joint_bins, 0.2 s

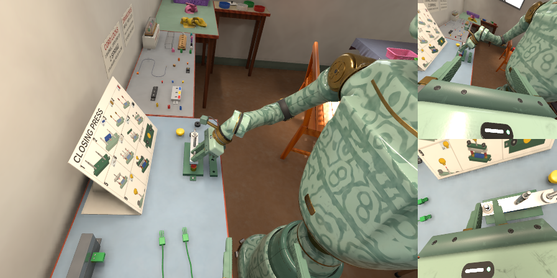R joints 13 36 -28 121 38 -90 -112, 471 -239 99, 64 0 -77, 0 -100 0, 24. L joints 18 37 0 114 154 -107 163, 358 172 315, -14 -97 -18, -99 12 10, 110. Torso joints 376. Base. Camera 503 326 738, -10 -71 -70, -99 4 10

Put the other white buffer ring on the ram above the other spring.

128 129 128 127 127 130 128 44 128 128 128 128 128 128 128 255 128 128 128 128
